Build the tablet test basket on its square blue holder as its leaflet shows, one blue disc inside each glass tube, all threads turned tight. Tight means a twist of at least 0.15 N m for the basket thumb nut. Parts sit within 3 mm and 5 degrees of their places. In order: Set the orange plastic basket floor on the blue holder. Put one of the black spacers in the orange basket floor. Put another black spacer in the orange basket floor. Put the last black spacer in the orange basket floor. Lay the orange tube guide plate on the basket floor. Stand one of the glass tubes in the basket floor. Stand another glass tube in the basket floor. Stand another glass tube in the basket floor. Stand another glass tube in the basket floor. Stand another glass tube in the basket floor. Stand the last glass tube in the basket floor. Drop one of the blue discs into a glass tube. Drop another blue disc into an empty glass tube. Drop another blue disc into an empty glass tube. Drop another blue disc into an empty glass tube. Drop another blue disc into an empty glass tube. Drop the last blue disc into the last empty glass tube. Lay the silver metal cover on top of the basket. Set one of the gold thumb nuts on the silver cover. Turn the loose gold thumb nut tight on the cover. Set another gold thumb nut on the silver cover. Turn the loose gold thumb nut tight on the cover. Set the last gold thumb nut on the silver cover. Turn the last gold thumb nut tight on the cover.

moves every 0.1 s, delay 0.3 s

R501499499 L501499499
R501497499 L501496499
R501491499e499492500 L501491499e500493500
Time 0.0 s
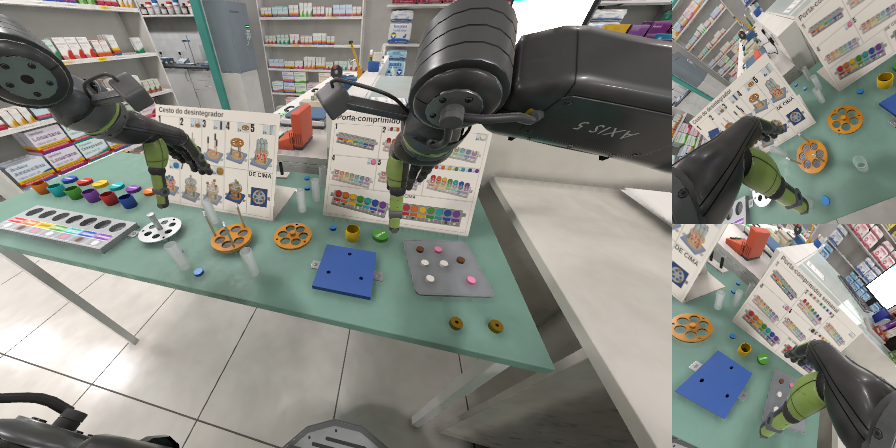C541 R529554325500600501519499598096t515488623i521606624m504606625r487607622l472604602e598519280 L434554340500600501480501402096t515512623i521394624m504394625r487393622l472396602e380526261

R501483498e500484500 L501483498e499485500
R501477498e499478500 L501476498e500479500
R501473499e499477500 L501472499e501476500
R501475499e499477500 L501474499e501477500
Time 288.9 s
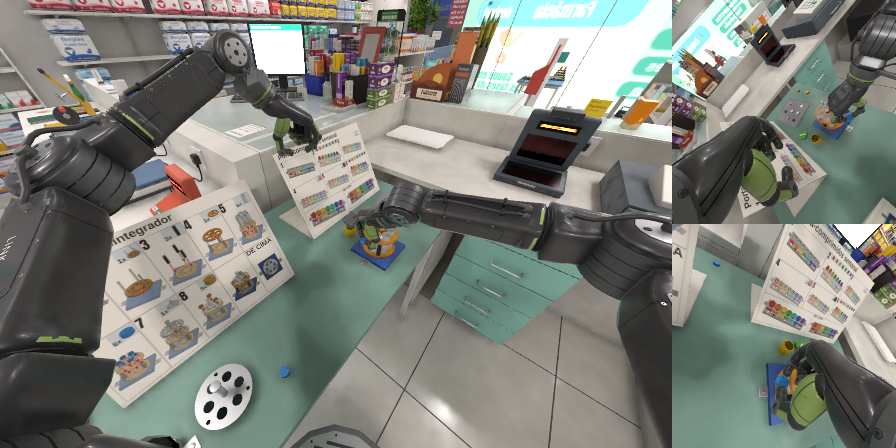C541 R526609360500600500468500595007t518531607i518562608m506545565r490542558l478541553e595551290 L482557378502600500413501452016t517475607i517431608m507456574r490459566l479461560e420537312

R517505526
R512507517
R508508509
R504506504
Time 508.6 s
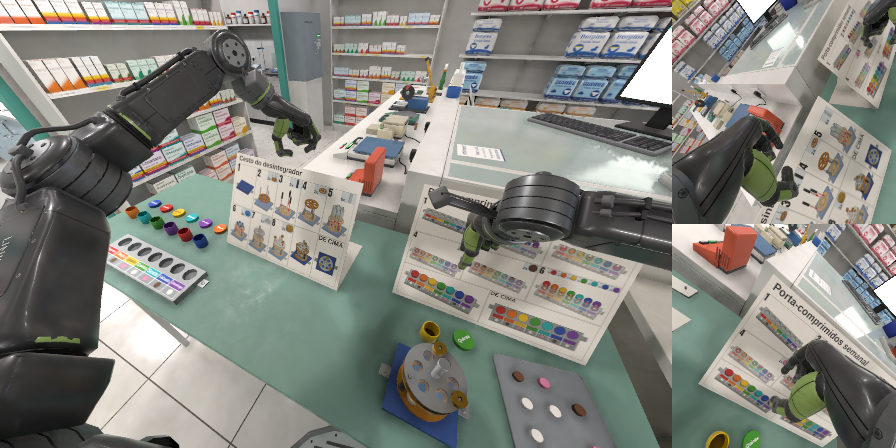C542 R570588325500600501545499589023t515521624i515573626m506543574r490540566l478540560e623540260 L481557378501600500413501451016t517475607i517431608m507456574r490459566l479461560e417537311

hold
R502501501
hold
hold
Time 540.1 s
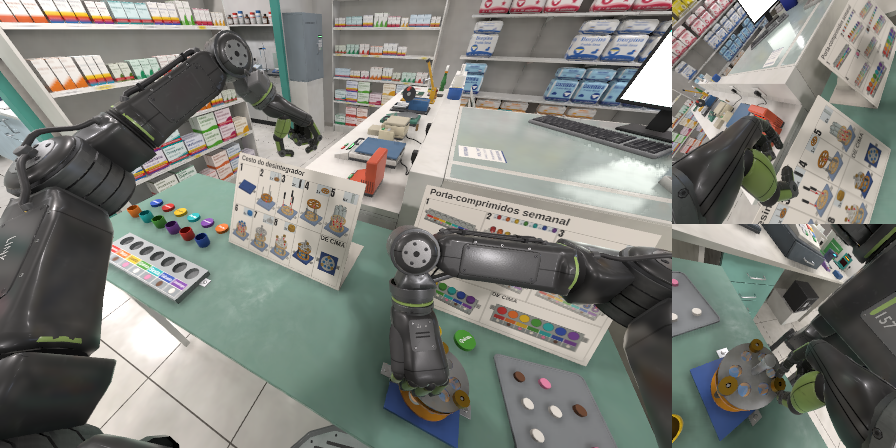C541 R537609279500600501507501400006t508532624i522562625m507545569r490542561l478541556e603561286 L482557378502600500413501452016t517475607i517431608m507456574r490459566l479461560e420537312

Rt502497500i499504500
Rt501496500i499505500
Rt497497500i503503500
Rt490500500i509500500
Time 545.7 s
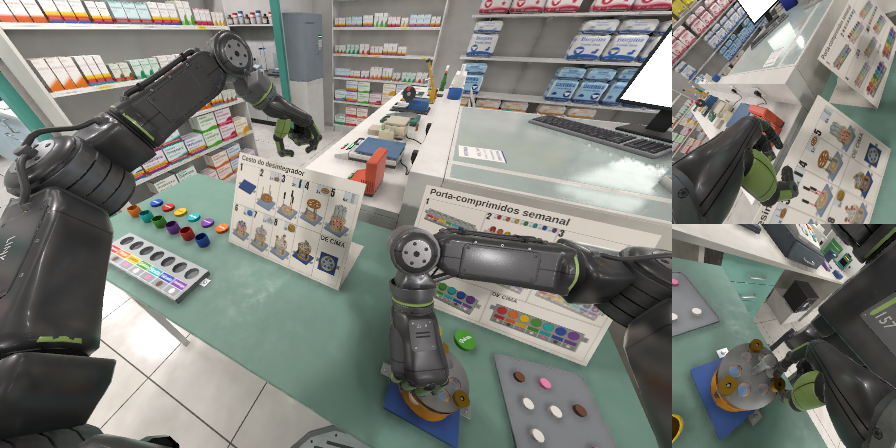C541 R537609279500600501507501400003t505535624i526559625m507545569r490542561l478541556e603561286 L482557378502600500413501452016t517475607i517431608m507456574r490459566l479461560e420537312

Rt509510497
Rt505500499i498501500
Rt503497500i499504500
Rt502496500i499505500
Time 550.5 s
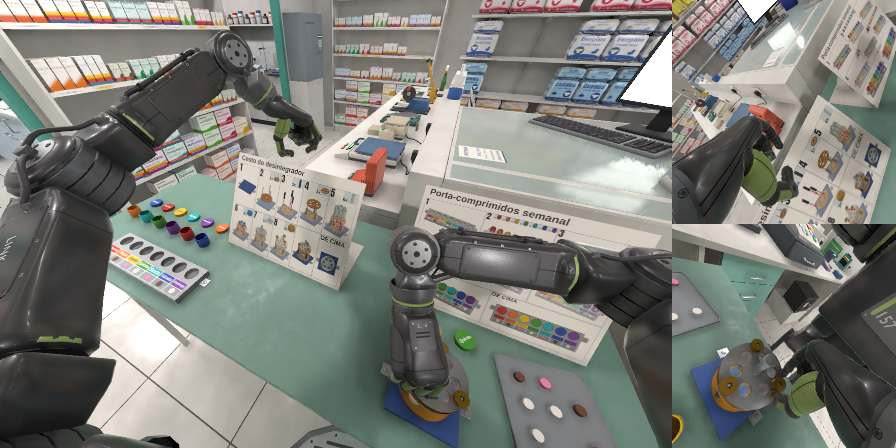C541 R537609279500600501507501400015t516527624i516568625m507545569r490542561l478541556e603561285 L482557378502600500413501452016t517475607i517431608m507456574r490459566l479461560e420537312

Rt502510499i499491499
Rt508511499i494490498
Rt510507500
Ri496494498
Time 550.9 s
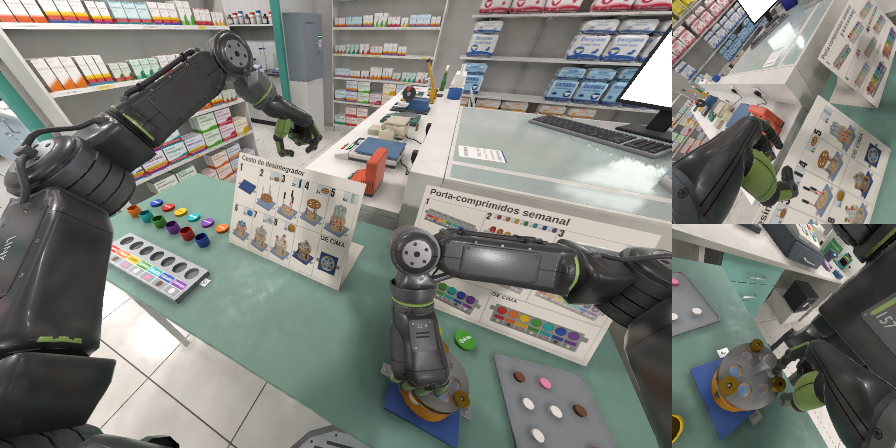C541 R537609279500600501507501400006t500532624i531561625m507545569r490542561l478541556e603561285 L482557378502600500413501452016t517475607i517431608m507456574r490459566l479461560e420537312

Rt509505499i496494498
Rt509505498i495495497
Rt510506498i494494497
Rt511506498i494494497
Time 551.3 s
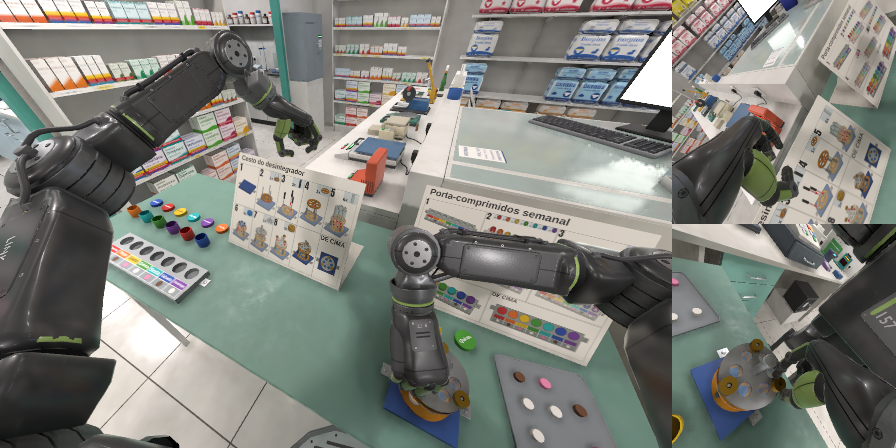C541 R537609279500600501507501400000t503536625i527558625m507545569r490542561l478541556e603561285 L482557378502600500413501452016t517475607i517431608m507456574r490459566l479461560e420537312

Rt511507497i494493497
Rt511509497i495492497
hold
Rt504500500i497501500
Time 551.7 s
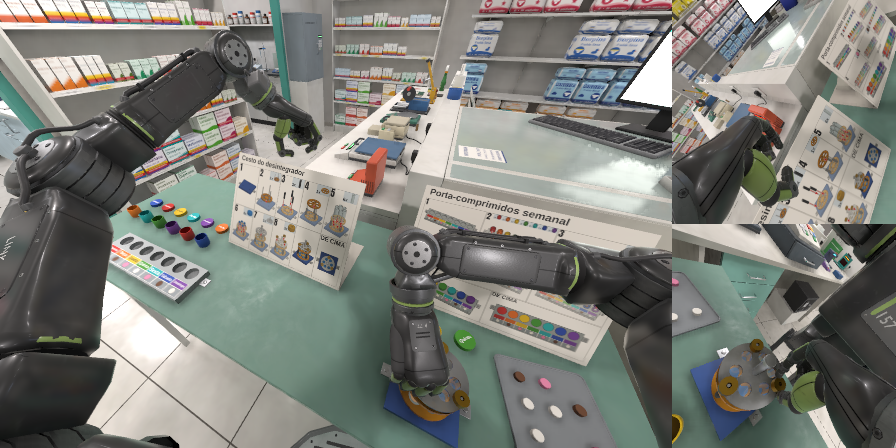C541 R537609279500600501507501400006t507532624i522561625m507545569r490542561l478541556e603561286 L482557378502600500413501452016t517475607i517431608m507456574r490459566l479461560e420537312

Rt503498500i499503500
Rt502496500i499505500
Rt499497500i501504500
Rt492499500i506502500
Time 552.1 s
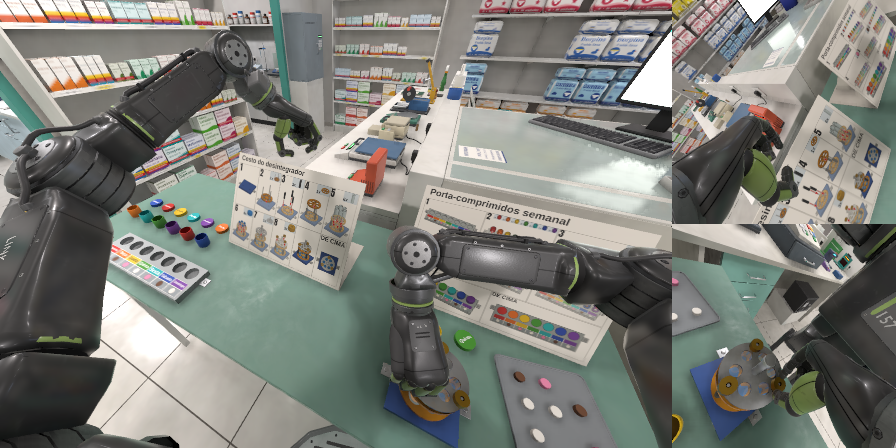C541 R537609279500600501507501400009t515530624i516563625m507545569r490542561l478541556e603561286 L482557378502600500413501452016t517475607i517431608m507456574r490459566l479461560e420537312

Rt487503500i512497500
Rt486507500i514493500
Rt491508500i509492500
Rt499509499i502492499
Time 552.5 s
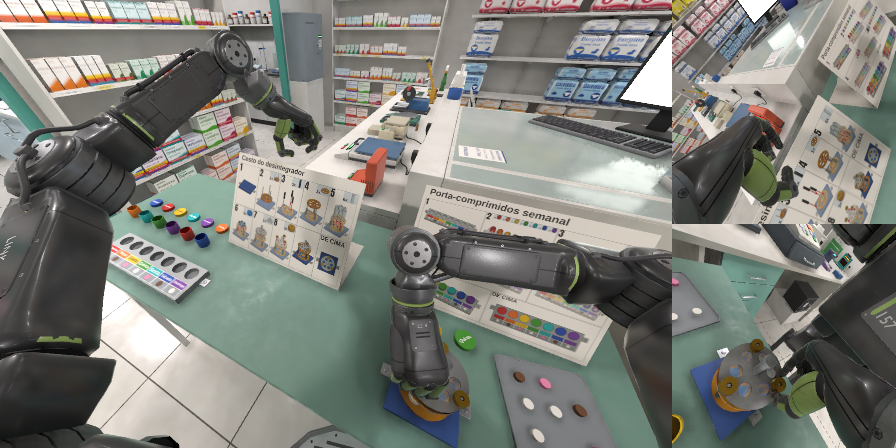C541 R537609279500600501507501400015t514527624i517568625m507545569r490542561l478541556e603561285 L482557378502600500413501452016t517475607i517431608m507456574r490459566l479461560e420537312

Rt506510499i496490498
Rt508510498i494490497
Rt508505499i495494498
Rt508505499
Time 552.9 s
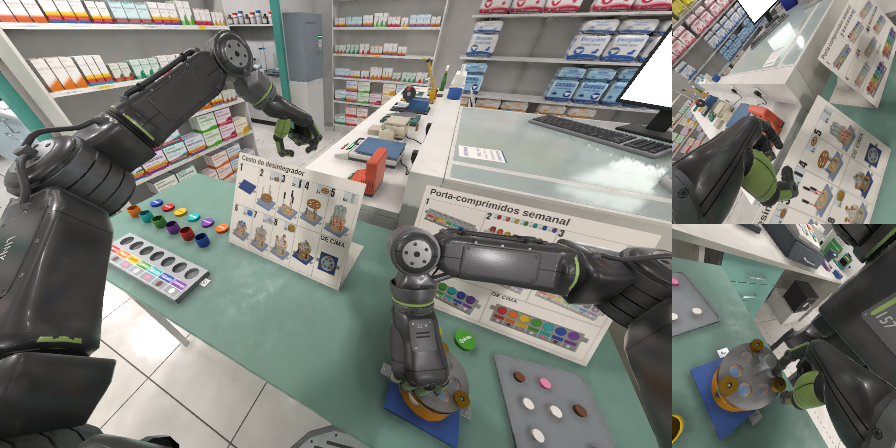C541 R537609279500600501507501400003t501535625i530560625m507545569r490542561l478541556e603561285 L482557378502600500413501452016t517475607i517431608m507456574r490459566l479461560e420537312

Rt509505499i495495498
Rt510505499i495495498
Rt511506498i494494497
Rt511507498i494494497
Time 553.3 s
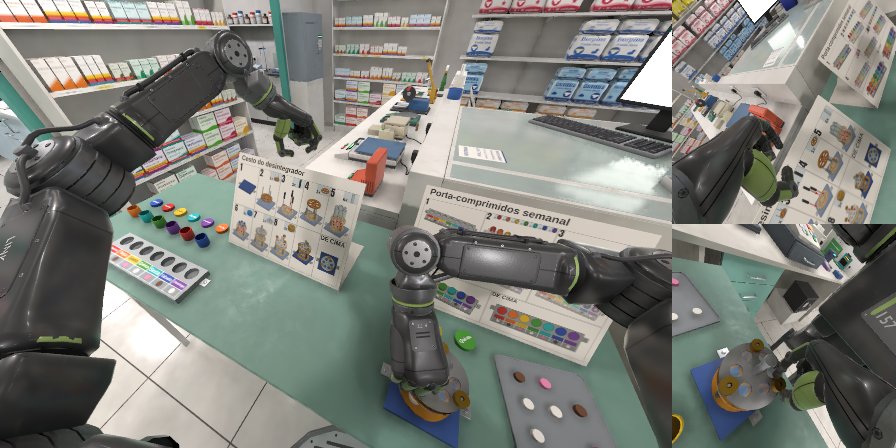C541 R537609279500600501507501400001t503536624i527558625m507545569r490542561l478541556e603561285 L482557378502600500413501452016t517475607i517431608m507456574r490459566l479461560e420537312

Rt510508497i494493497
Rt510510497
hold
Rt503499500i498502500
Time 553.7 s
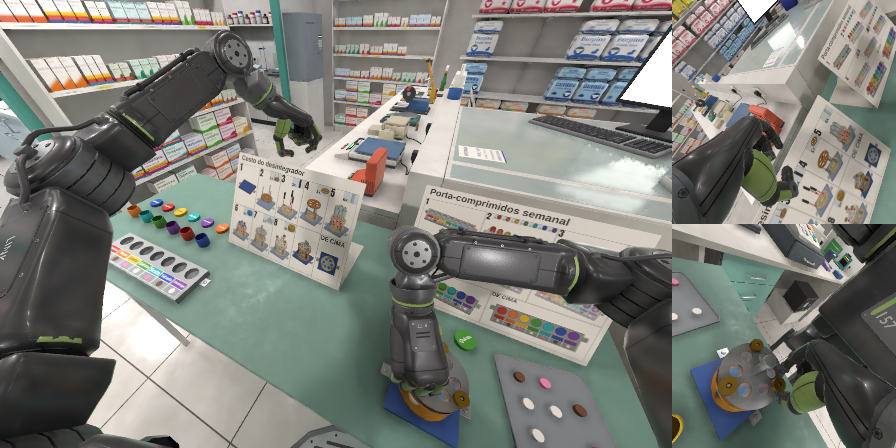C541 R537609279500600501507501400007t509532624i521562625m507545569r490542561l478541556e603561286 L482557378502600500413501452016t517475607i517431608m507456574r490459566l479461560e420537312

Rt502496499i498505500
Ri499505500
Rt496497500i504503500
Rt489501500i511499500
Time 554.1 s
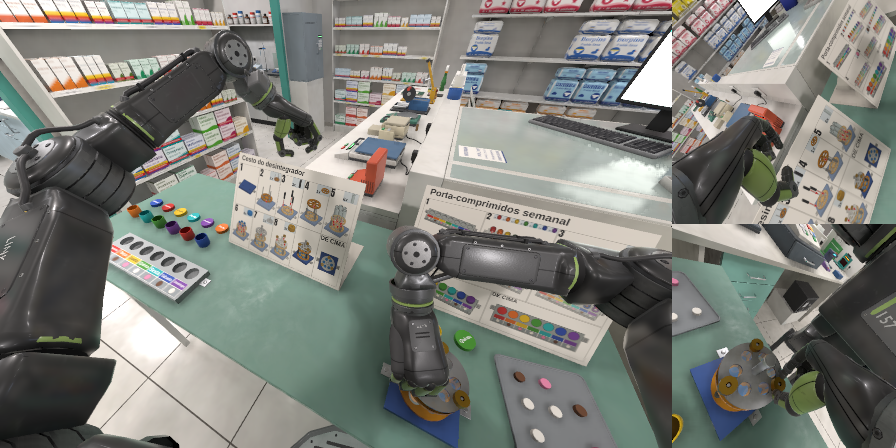C541 R537609279500600501507501400009t515530624i516564625m507545569r490542561l478541556e603561286 L482557378502600500413501452016t517475607i517431608m507456574r490459566l479461560e420537312

Rt485505500i514494500
Rt487507500i512493500
Rt495508500i504492499
Rt503510499i497491498
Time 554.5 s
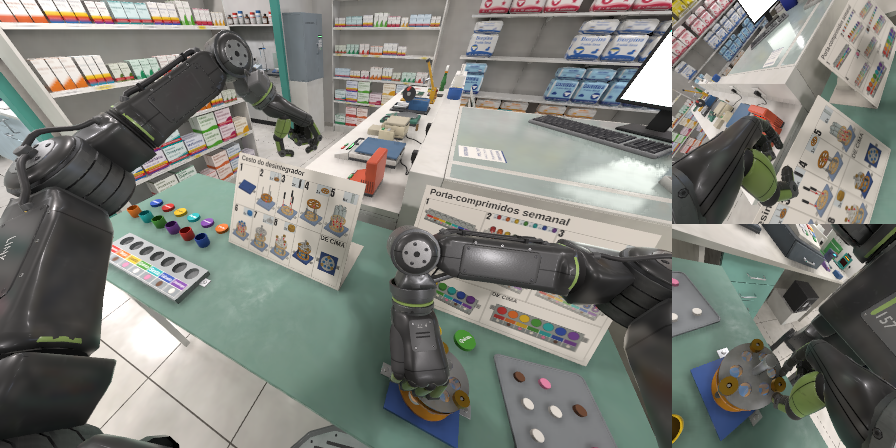C541 R537609279500600501507501400015t511527624i520568625m507545569r490542561l478541556e603561285 L482557378502600500413501452016t517475607i517431608m507456574r490459566l479461560e420537312

Rt508511499i494490498
Rt509506500
Ri496494498
Rt509505499
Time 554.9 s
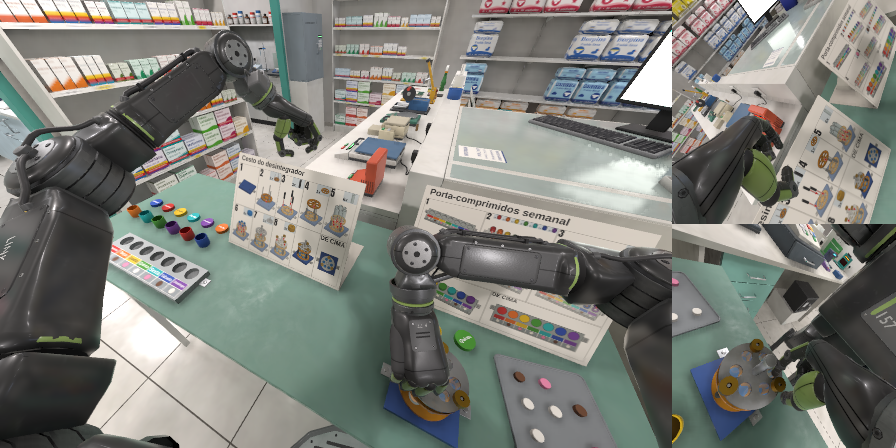C541 R537609279500600501507501400001t501536624i529558625m507545569r490542561l478541556e603561285 L482557378502600500413501452016t517475607i517431608m507456574r490459566l479461560e420537312

Rt510505498i495495497
Rt510506498i494495497
Rt511506498i493494497
Rt511508497i494493497
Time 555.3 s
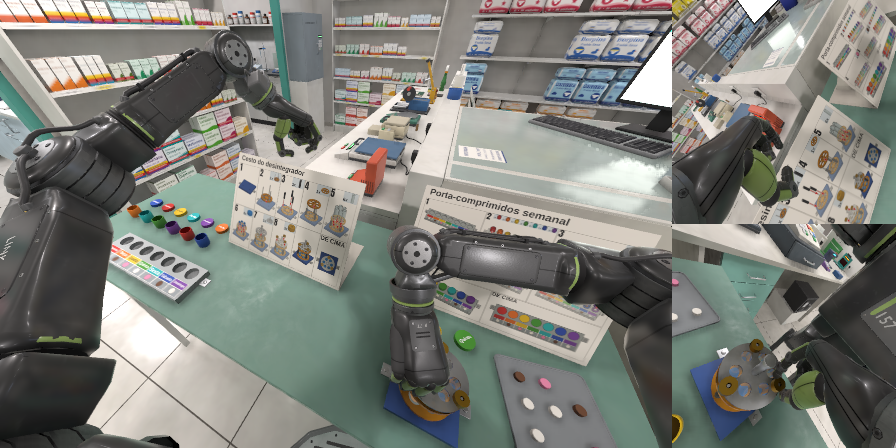C541 R537609279500600501507501400002t504535624i527558625m507545569r490542561l478541556e603561286 L482557378502600500413501452016t517475607i517431608m507456574r490459566l479461560e420537312

Rt510509497i495492497
Rt508510497i497491498
Rt504500500i498501500
Rt503497500i499503500
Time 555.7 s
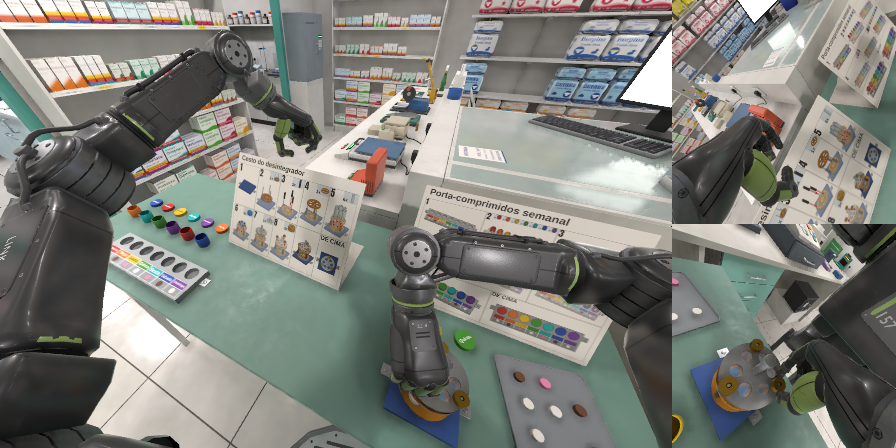C541 R537609279500600501507501400007t510531624i519562625m507545569r490542561l478541556e603561286 L482557378502600500413501452016t517475607i517431608m507456574r490459566l479461560e420537312

Rt502496500i499505500
Rt498497500i502504500
Rt491499500i508501500
Rt486504500i513496500
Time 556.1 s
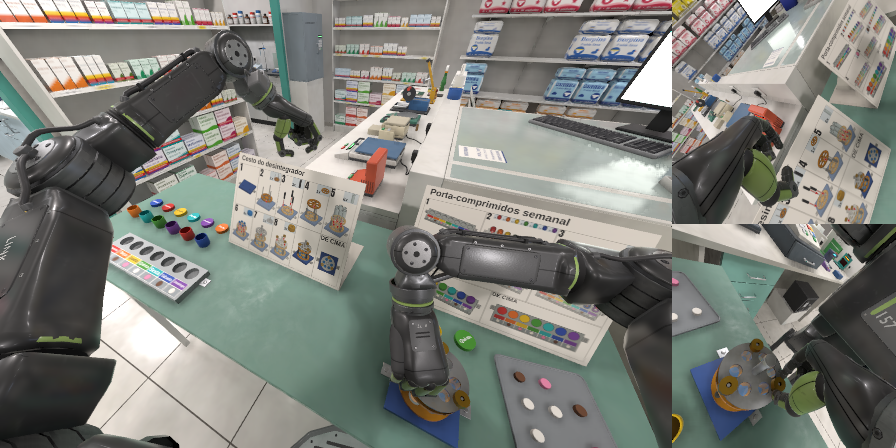C541 R537609279500600501507501400011t515529624i515565625m507545569r490542561l478541556e603561285 L482557378502600500413501452016t517475607i517431608m507456574r490459566l479461560e420537312

Rt485507500i513493500
Rt492508500i508492500
Rt500509499i500492499
Rt507510499i495490498
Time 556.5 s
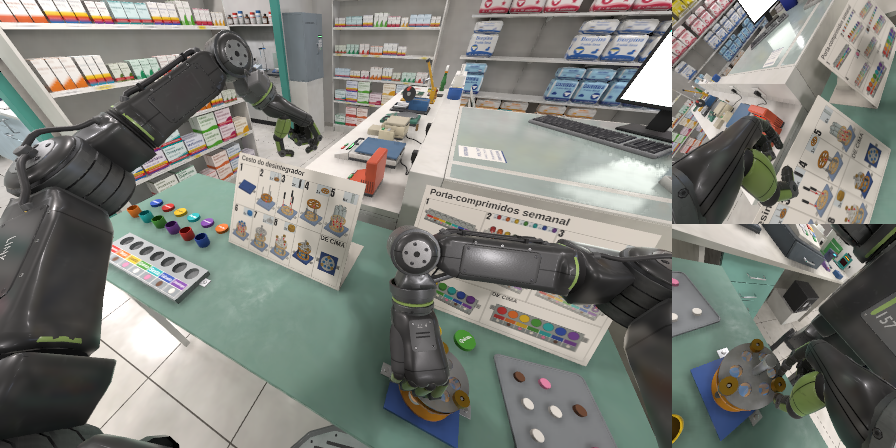C541 R537609279500600501507501400014t508527624i523567625m507545569r490542561l478541556e603561285 L482557378502600500413501452016t517475607i517431608m507456574r490459566l479461560e420537312

Rt509510498i494490497
Rt509505500i496494498
Ri496494498
Rt510504499i495495497
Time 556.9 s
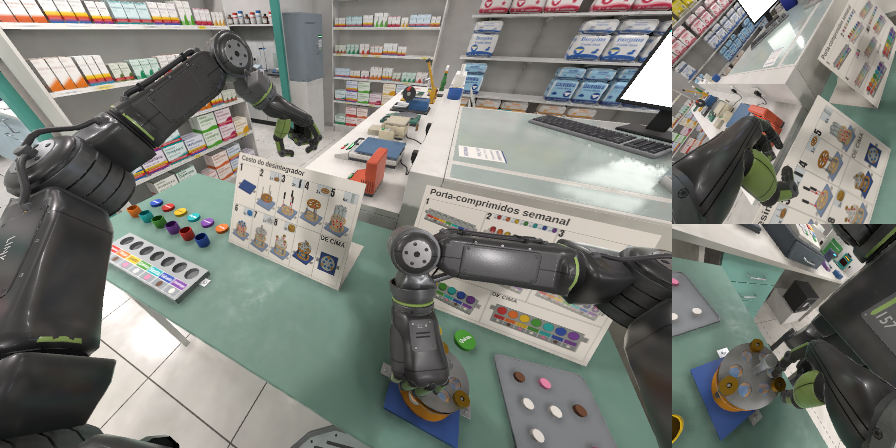C541 R537609279500600501507501400000t501537624i528558625m507545569r490542561l478541556e603561285 L482557378502600500413501452016t517475607i517431608m507456574r490459566l479461560e420537312

Rt510505498i494495497
Rt511506497i494494497
Rt511507497i494493497
Rt511508497i495492497
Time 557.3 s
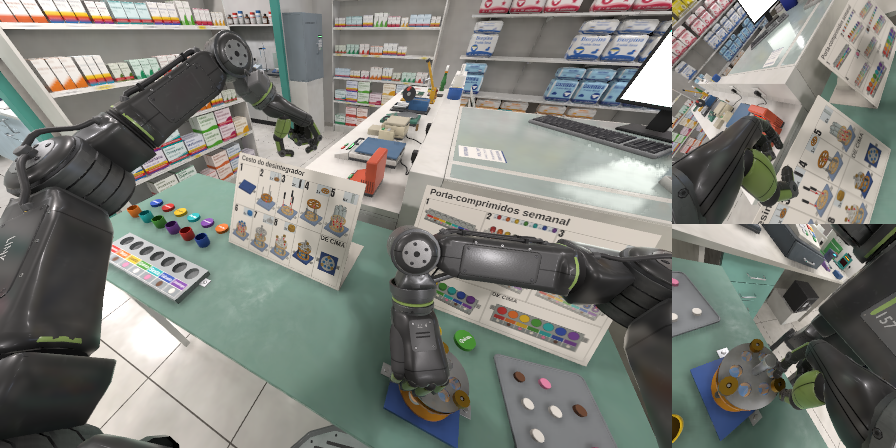C541 R537609279500600501507501400002t504535625i526559625m507545569r490542561l478541556e603561285 L482557378502600500413501452016t517475607i517431608m507456574r490459566l479461560e420537312

hold
Rt508510497
Rt503499500i498502500
Rt502496500i498505500
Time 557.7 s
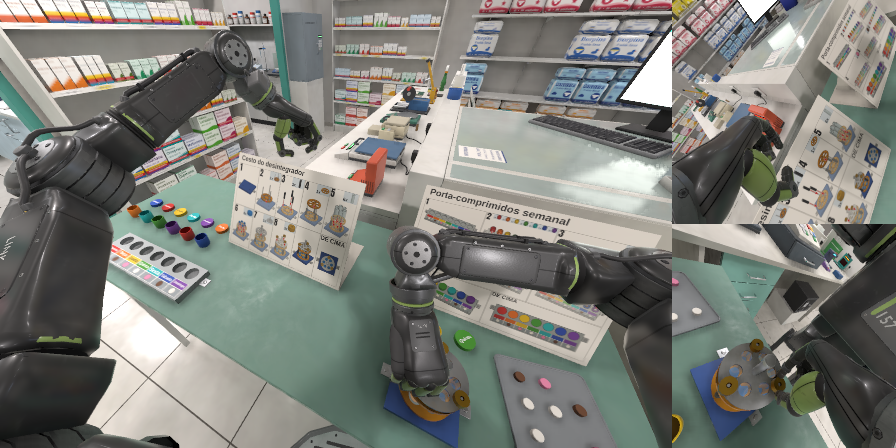C541 R537609279500600501507501400008t511531624i518563625m507545569r490542561l478541556e603561286 L482557378502600500413501452016t517475607i517431608m507456574r490459566l479461560e420537312

Rt500496500i499505500
Rt494498500i505503500
Rt488502500i511498500
Rt485506500i514494500
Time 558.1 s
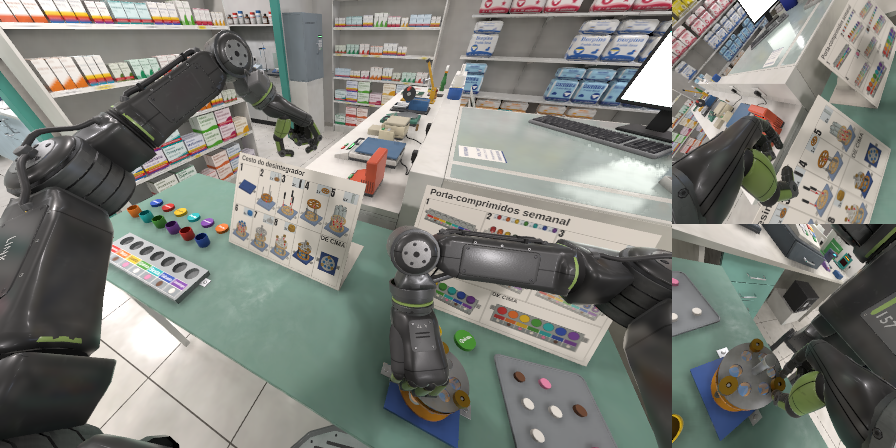C541 R537609279500600501507501400011t516529624i515565625m507545569r490542561l478541556e603561286 L482557378502600500413501452016t517475607i517431608m507456574r490459566l479461560e420537312

Rt489508500i510492500
Rt497508499i503492499
Rt505510499i497491498
Rt509510499i495490498
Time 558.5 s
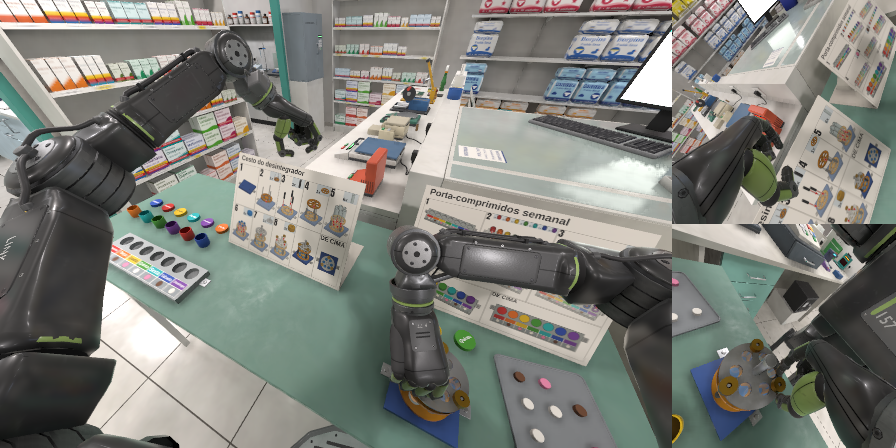C541 R537609279500600501507501400012t504529624i526565625m507545569r490542561l478541556e603561285 L482557378502600500413501452016t517475607i517431608m507456574r490459566l479461560e420537312

Rt509506500i496493499
Ri496494498
Rt509505499i495495497
Rt510505498i494495497
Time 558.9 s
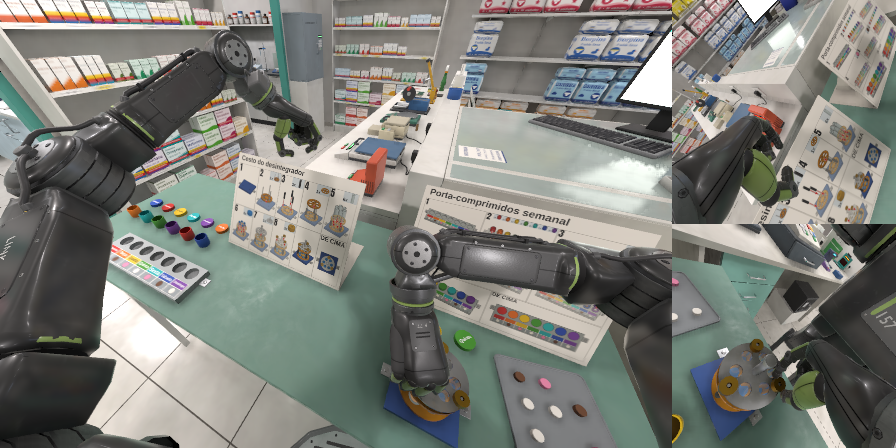C541 R537609279500600501507501400000t502537624i528557625m507545569r490542561l478541556e603561285 L482557378502600500413501452016t517475607i517431608m507456574r490459566l479461560e420537312

Rt511505498i494494497
Rt511506497i494494497
Rt511508497i495493497
Rt510509497i495492497
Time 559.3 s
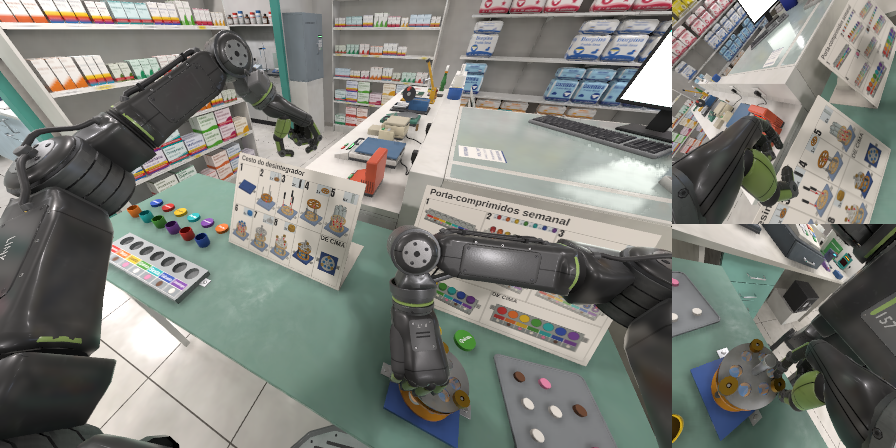C541 R537609279500600501507501400003t505535624i525560625m507545569r490542561l478541556e603561286 L482557378502600500413501452016t517475607i517431608m507456574r490459566l479461560e420537312

hold
Rt504499500i498501500
Rt502496500i499504500
Rt502496500i500505500
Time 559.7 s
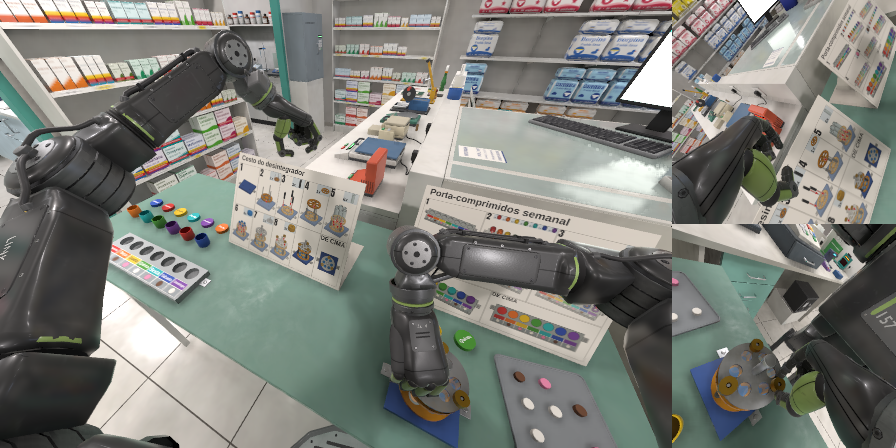C541 R537609279500600501507501400008t512531624i517563625m507545569r490542561l478541556e603561286 L482557378502600500413501452016t517475607i517431608m507456574r490459566l479461560e420537312

Rt497497500i503503500
Rt490500500i509500500
Rt485505500i513495500
Rt486507500i512493500
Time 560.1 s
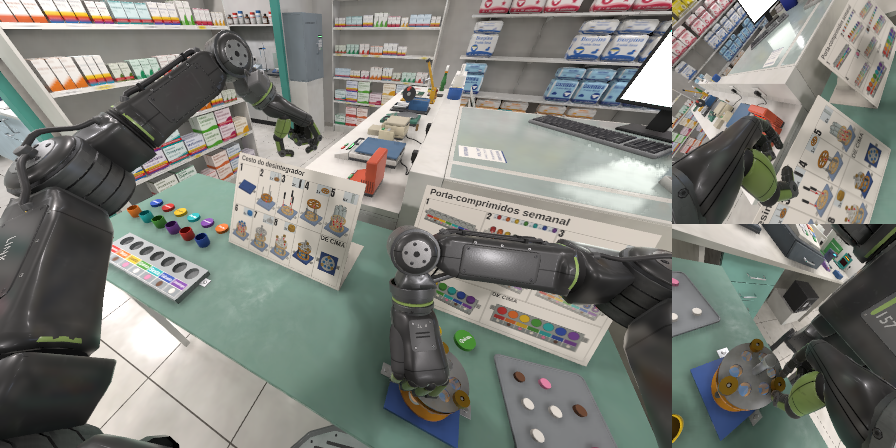C541 R537609279500600501507501400013t516528624i515566625m507545569r490542561l478541556e603561285 L482557378502600500413501452016t517475607i517431608m507456574r490459566l479461560e420537312

Rt494508500i506493500
Rt502509500i499492499
Rt508511499i495490498
Rt509507499i495492498
